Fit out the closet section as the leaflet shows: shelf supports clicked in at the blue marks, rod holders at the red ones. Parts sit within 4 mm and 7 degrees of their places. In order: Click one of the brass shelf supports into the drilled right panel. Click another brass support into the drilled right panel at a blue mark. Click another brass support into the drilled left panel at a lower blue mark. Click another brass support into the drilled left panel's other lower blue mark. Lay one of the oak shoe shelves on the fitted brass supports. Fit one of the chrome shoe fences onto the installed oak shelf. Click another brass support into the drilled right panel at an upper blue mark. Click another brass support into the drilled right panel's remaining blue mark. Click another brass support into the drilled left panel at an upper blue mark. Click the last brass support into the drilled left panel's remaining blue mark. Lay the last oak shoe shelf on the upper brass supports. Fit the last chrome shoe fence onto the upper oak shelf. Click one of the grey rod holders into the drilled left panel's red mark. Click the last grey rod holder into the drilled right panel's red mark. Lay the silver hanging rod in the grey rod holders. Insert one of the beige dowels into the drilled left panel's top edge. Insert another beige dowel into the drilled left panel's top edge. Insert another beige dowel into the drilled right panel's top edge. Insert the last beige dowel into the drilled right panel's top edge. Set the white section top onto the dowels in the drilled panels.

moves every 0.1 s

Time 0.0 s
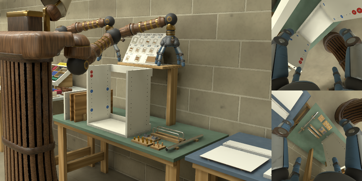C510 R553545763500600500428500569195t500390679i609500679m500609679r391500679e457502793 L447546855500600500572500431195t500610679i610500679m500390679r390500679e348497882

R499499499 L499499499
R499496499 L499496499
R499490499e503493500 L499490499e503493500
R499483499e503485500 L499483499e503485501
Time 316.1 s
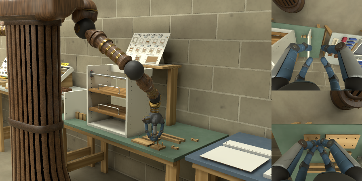C510 R530669748500600500499500600003t500491678i512500678m500513678r489500679e493549665 L313534915512598516402514488050t500535678i535500679m500465678r465500678e222498849

R498465509e510483497
R495456517499500501500
R493451524
R492448529
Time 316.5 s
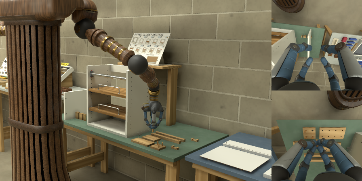C510 R528649757500600499499501600003t500491678i512500678m500513678r489500679e498541664 L313534915512598516402514488050t500535678i535500679m500465678r465500678e222498849

R491446530
R492445530499500501500
R494444527e523476518
R495443525499499500500e522474518
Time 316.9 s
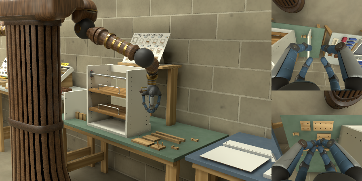C510 R525625769500600498499502600003t500491678i512500678m500513678r489500679e507532669 L313534915512598516402514488050t500535678i535500679m500465678r465500678e222498849

R496442523499499500500e520476518
R497441521499500500500e519475518
R497440519499500500500e518473518
R498440518e517471519
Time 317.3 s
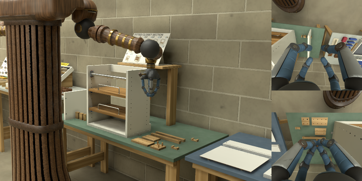C510 R524598778501600497498503600003t500491678i512500678m500513678r489500679e515521676 L313534915512598516402514488050t500535678i535500679m500465678r465500678e222498849

R499440517499500500500e517468521
R498440518
R495442522499499500500
R490446527
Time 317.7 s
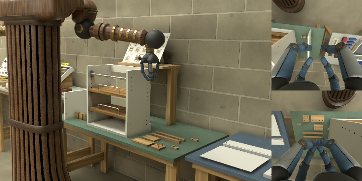C510 R522572788502600496498505600003t500491678i512500678m500513678r489500679e522507685 L313533915512598516402514488050t500535678i535500679m500465678r465500678e222498849

R484451534499500500500e516473541
R479457540e516471547
R474465544500500500500
R470471546
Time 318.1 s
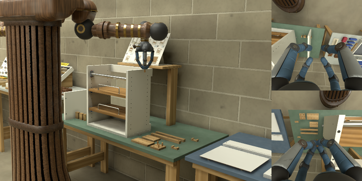C510 R512555806503600495498505600003t500490678i512500678m500513678r489500679e528496705 L313534915512598516402514488050t500535678i535500679m500465678r465500678e222499849

R468476548
R466482549501500500500e504488559
R466486549e500488560
R465490548501500501500e496491560
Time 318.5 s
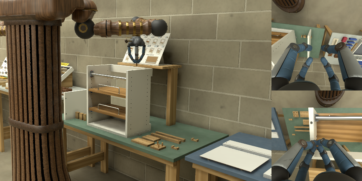C510 R498547829503600495498505600003t500490678i512500678m500513678r489500679e530489731 L313534915512598516402514488050t500535678i535500679m500465678r465500678e222498849

R464493548e493497559
R464495548502500501500e489498559
R464497548e486498557
R464499548e483497555
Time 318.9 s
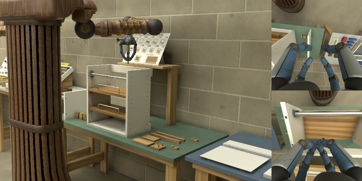C510 R482545852502600495498505600003t500490678i512500678m500513678r489500679e526487758 L312534915512598516402514488050t500535678i535500679m500465678r465500678e222498849

R463498548502500501500e479497555
R463498548e476500554
R464498548503500500500e473499552
R464499547e470498550
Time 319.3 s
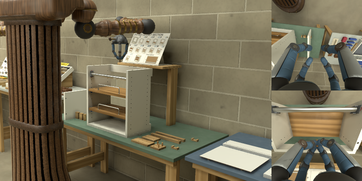C510 R465545875501600497498503600003t500490678i512500678m500513678r489500679e515486783 L312534915512598516402514488050t500535678i535500679m500465678r465500678e222498849

R464500547e467500548
R464500548502500501500e463501548
R464500548e461500544
R464501547503500500500e458502543
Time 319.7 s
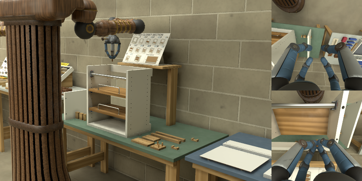C510 R448545897500600497498503600003t500490678i512500678m500513678r489500679e499485804 L312534915512598516402514488050t500535678i535500679m500465678r465500678e222498849

R465504545e456504540
R468507540e457503534
R478509529e467504523
R488509516503501500500
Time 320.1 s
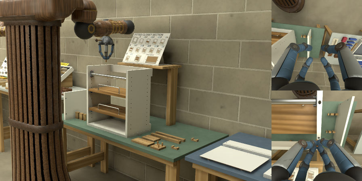C510 R436548913500600498498502600003t500490678i512500678m500513678r489500679e481486819 L312534915512598516402514488050t500535678i535500679m500465678r465500678e222498849

R496506506
R500501500
hold
hold
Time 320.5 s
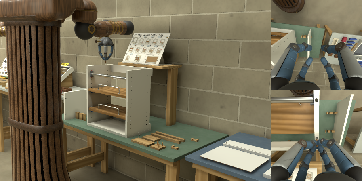C510 R435549915500600500499500600003t500490678i512500678m500513678r489500679e480487820 L313533915512598516402514488050t500535678i535500679m500465678r465500678e222498849

hold
hold
Ri468500476r533501475
hold
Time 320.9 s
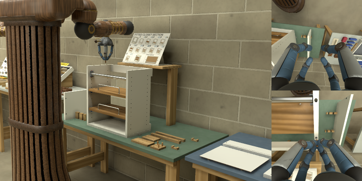C510 R435549915500600500499500600003t500491678i512500678m500513678r489500679e480487820 L312534915512598516402514488050t500535678i535500679m500465678r465500678e222498849

R502499497
R501499497
hold
hold
hold
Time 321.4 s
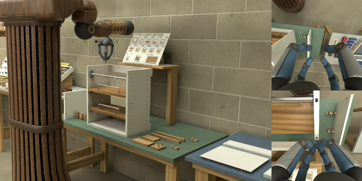C510 R435550915500600500499500600003t500491678i512500678m500513678r489500679e481487820 L312534915512598516402514488050t500535678i535500679m500465678r465500678e222498849

R500500497
R499502496500499500500
R499503496
R499504496
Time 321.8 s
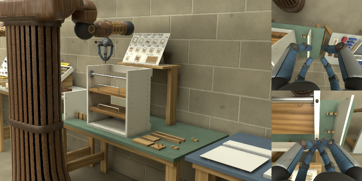C510 R435551914500600500498500600003t500491678i512500678m500513678r489500679e481488820 L312534915512598516402514488050t500535678i535500679m500465678r465500678e222498849

R499504497
R499504498
R500504498
R500505498
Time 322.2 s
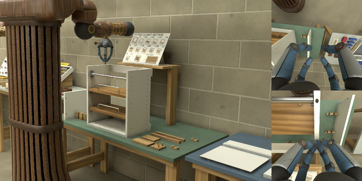C510 R434553914500600500498500600003t500491678i512500678m500513678r489500679e481489820 L312534915512598516402514488050t500535678i535500679m500465678r465500678e222498849

R500505498
R500505498
R500505498
R500505498
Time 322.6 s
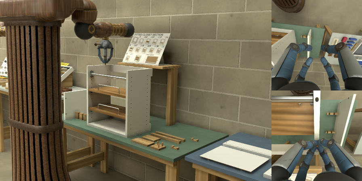C510 R434556914500600500498500600003t500491678i512500678m500513678r489500679e481491820 L312534915512598516402514488050t500535678i535500679m500465678r465500678e222498849

R500504498
R500504498500500499500
R500504498
R500504498500500500500
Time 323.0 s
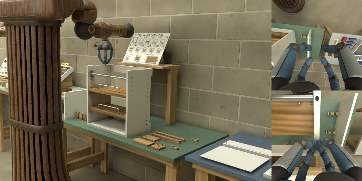C510 R434558914501600500498500600003t500491678i512500678m500513678r489500679e481492820 L312534915512598516402514488050t500535678i535500679m500465678r465500678e222498849

R500503498
hold
hold
Rt500516490i477500484m500476484r524501483
R500499498t500505497i493500496m500493496r508500496
